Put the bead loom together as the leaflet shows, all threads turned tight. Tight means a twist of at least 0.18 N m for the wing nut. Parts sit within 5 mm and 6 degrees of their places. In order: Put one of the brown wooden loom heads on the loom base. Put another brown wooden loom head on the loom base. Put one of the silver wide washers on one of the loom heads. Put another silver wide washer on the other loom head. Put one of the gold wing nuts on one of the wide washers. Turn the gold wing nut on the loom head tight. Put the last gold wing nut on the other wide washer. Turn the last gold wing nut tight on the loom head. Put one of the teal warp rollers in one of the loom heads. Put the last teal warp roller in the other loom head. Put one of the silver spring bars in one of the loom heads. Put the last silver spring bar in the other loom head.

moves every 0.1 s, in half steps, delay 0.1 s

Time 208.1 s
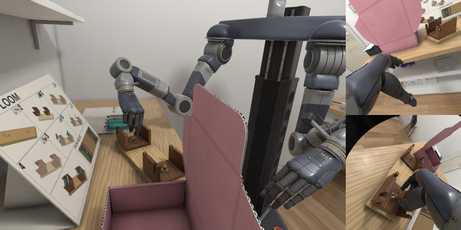C520 R465576423490599492567501426011t515529624i515565626m506544575r491540566l479539559e504563476 L566582352465593510582525551096t515512623i521394624m504394625r487393622l472396602e623584419

hold
R504500500500498500500
hold
hold
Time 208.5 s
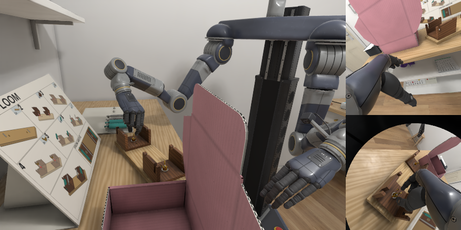C520 R465576423491599491573500431011t515529624i515565626m506544575r491540566l479539559e503562477 L566582352466593510582525551096t515512623i521394624m504394625r487393622l472396602e623584419

R500514502t500503500i500497500e496504516
R500530500500508500500t500504499i500494498m500499499r500500499e501512528
R502524500500548500500t500502500i500498499
R502506500500592500500
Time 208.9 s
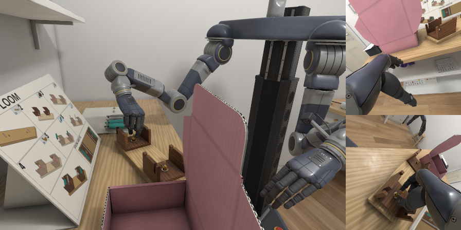C520 R465580423491599492571500430007t515531624i515562625m506544575r491540566l479539559e503564480 L566582352466593510582525551096t515512623i521394624m504394625r487393622l472396602e623584419

R504498500500612500500t500499500
R502500498502616500500t501504499i500497499m500500499
R500500496506616501500t503507498i501493498m500500497r500500497l501500497
R498500498506616499500
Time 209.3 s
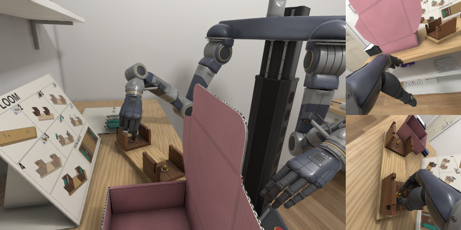C520 R465581423488599501502501400006t512531624i516562625m506543574r491540566l479539559e517574483 L566582352466593510582525551096t515512623i521394624m504394625r487393622l472396602e623584419

R498500500500616502500m500500497r500500497
R500498502495608506500m500500497r499500497l501501497
R500498504495568506500m500500497
R500498504498526504500t506506499m500500497r500500497
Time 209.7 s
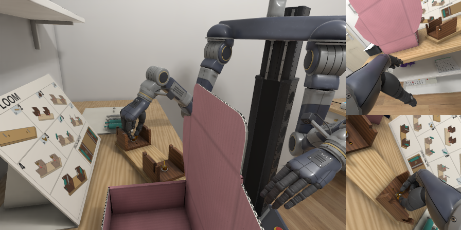C520 R465581422493599510422501437004t509532623i517560624m507544569r490540561l479539555e527578481 L566582352466593510582525551096t515512623i521394624m504394625r487393622l472396602e623584419

Rm500500497r500501497l500500498
hold
Rm500500497r500501498l500501498
R500498504500498500500
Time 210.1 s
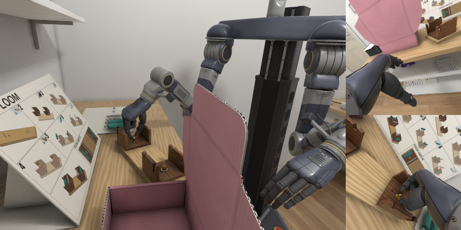C520 R465581422493599509419500441004t507532623i517559624m507544566r490541558l479540553e527578481 L566582352466593510582525551096t515512623i521394624m504394625r487393622l472396602e623584419

R500498504500488500500t508501500i499500500m500500501r500500502l500500501
R500498504500474500500t508495501i498507501m500498504r500500504l500499503
R502498502500456500500t508491501i498511501m500500508r499502506l500499507
R504496502500446502500t506491501i498512501r500499506
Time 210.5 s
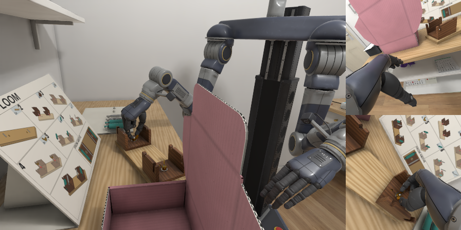C520 R465581423492599509426500433006t510531623i517560624m507543566r490541560l479540553e527578482 L566582352465593510582525551096t515512623i521394624m504394625r487393622l472396602e623584419

R504488502500450502500t504492501i499509500
R503476506502460500500i500502500m499500502
R499462512504472504500t502495501m499500502r500500501
R490456523505476511500
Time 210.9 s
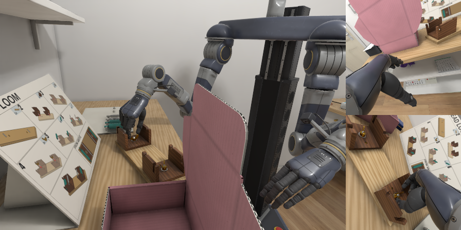C520 R465578423489599506455500411021t516522624i515572625m506543573r490540566l479539559e523577483 L566582352466593510582525551096t515512623i521394624m504394625r487393622l472396602e623584419

R478460542508470519500t499501500
R466472561509464527500t498503499
R458486572511458531500
R456498578515456532500t499502500
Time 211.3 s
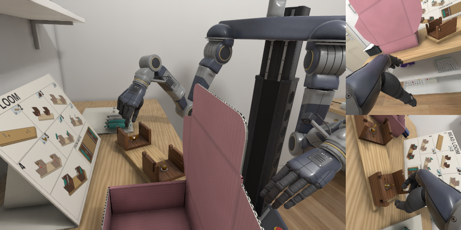C520 R459570432473596507476501403021t516521625i515572625m506543574r490540566l479539559e518575484 L566582352466593510582525551096t515512623i521394624m504394625r487393622l472396602e623584419

R456508580519458530500
R456518580521460530500
R458530574521464528500
R463534563519468526500
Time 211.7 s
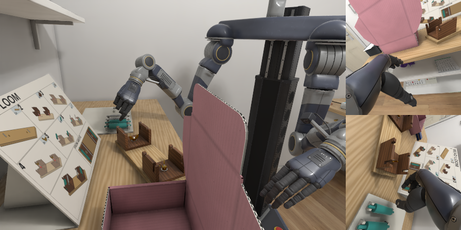C520 R447572451447584507510514401019t515523625i515572625m506543574r490540566l479539559e518577494 L566582352466593510582525551096t515512623i521394624m504394625r487393622l472396602e623584419

R475530544514476520500
R487522527507486513500
R495512514
hold
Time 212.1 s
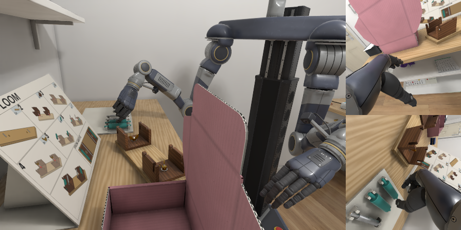C520 R441578459436577504522524405019t515523625i515572625m506543574r490540566l479539559e521578497 L566582352466593510582525551096t515512623i521394624m504394625r487393622l472396602e623584419

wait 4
R502498500
hold
R502498500
hold
R502498500
R502500500
R504506500
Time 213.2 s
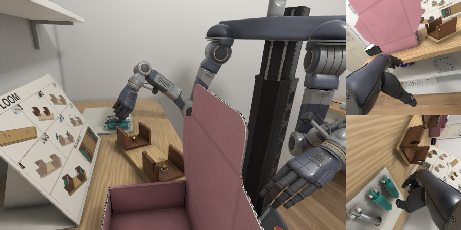C520 R441578459436577504522524405019t515523625i515572625m506543574r490540566l479539559e521578497 L566582352466593510582525551096t515512623i521394624m504394625r487393622l472396602e623584419

R504514500502500500500
R502522500
R502528498
R504528498
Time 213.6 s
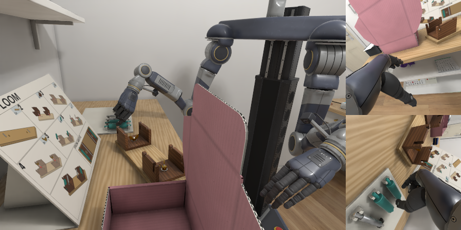C520 R441581459436577505522525406019t515523625i515572625m506543574r490540566l479539559e523579497 L566582352466593510582525551096t515512623i521394624m504394625r487393622l472396602e623584419

R502522500
R502514502
R502506502
R502502500
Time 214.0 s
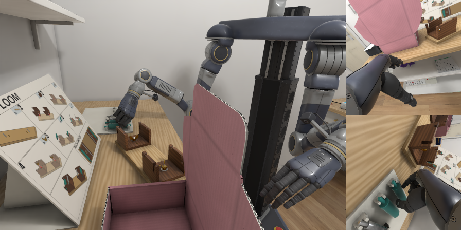C520 R442587459436577505522525406019t515523625i515572625m506543574r490540566l479539559e526580497 L566582352466593510582525551096t515512623i521394624m504394625r487393622l472396602e623584419

hold
hold
Rt500502500i500499500
Rt500505500i500495500
Rt500505500
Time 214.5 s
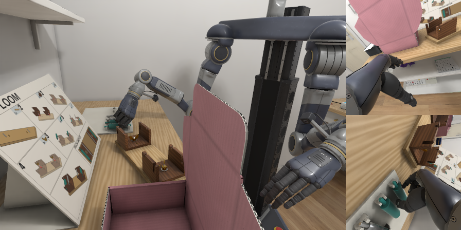C520 R442587459436577505522525406018t515524625i515571625m506543574r490540566l479539559e527580497 L566582352466593510582525551096t515512623i521394624m504394625r487393622l472396602e623584419

Rt500505500i500495500
Rt500505500i500495500
Rt500505500i500495500
Rt500500499i500497500
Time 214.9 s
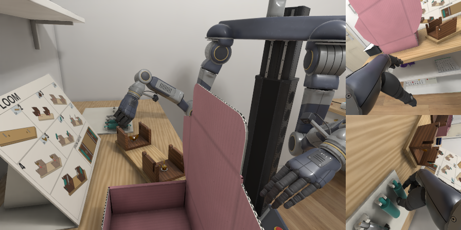C520 R442587459436577505522525406010t515529625i516566626m506543574r490540566l479539559e526580497 L566582352466593510582525551096t515512623i521394624m504394625r487393622l472396602e623584419

Rt500506498i500494498m500500499r500500499
Rt501515495i501486495m501500497r500500497l500500498
Rt502522492i503480492
Rm500500497r500500497l501500497
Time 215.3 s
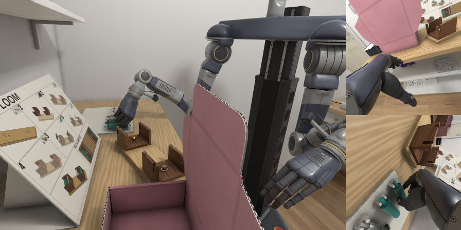C520 R442587459436577505522525406008t515530624i515564625m506543572r490540564l478539558e526580497 L566582352466593510582525551096t515512623i521394624m504394625r487393622l472396602e623584419

Rt502521493m500500497r500500497
Rm500500497r500500497l501501498
Rm500500497r500500497l500501498
hold
Rm500500497r500501497l500500498
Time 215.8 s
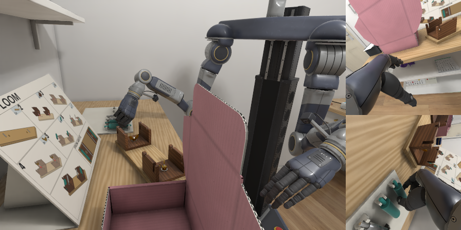C520 R442587459436577505522525406008t515531624i515564625m507543568r491540560l479540554e526580497 L566582352466593510582525551096t515512623i521394624m504394625r487393622l472396602e623584419

R502490500
R502480500m500500497l500501498
R513462493498496500500m500501498r499501498l500501498
R526442485494494499500
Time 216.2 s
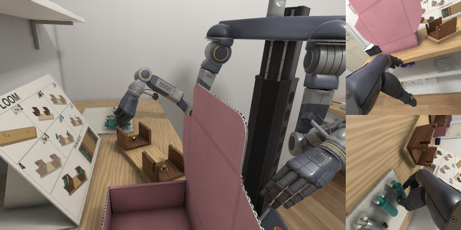C520 R442584459436577505522524406008t515531624i515564625m507544564r491541557l479541552e525580497 L566582352466593510582525551096t515512623i521394624m504394625r487393622l472396602e623584419

R545432474490490497500
R562436464486486495500m500501499r500502499
R569450451486484495500
R571466437488486495500
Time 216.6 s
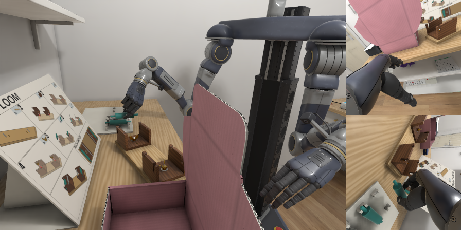C520 R453570451438578493531516406008t515531624i515564625m507545563r490543556l478541551e522579496 L566582352466593510582525551096t515512623i521394624m504394625r487393622l472396602e623584419

R568478425490488495500
R565484414490490497500
R562490408490490497500
R560494406492490497500
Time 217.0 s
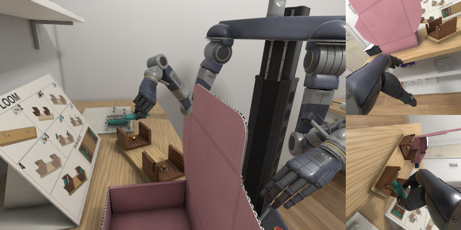C520 R469566431442579481541508409008t515531624i515564625m507545563r490543556l478541551e525579492 L566582352466593510582525551096t515512623i521394624m504394625r487393622l472396602e623584419

R556496403492492497500
R556498401492492497500
R555500399494492497500
R553500399494494497500
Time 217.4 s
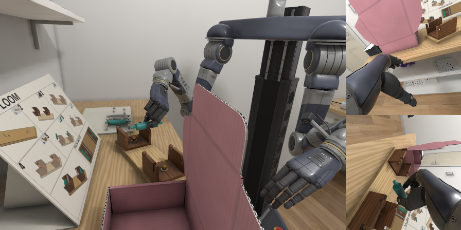C520 R480566411445579474545503411008t515531624i515564625m507545563r490543556l478541551e525579488 L566582352466593510582525551096t515512623i521394624m504394625r487393622l472396602e623584419

R553502399492494497500
R553504399492492497500
R550508403494492497500
R550512405492494497500
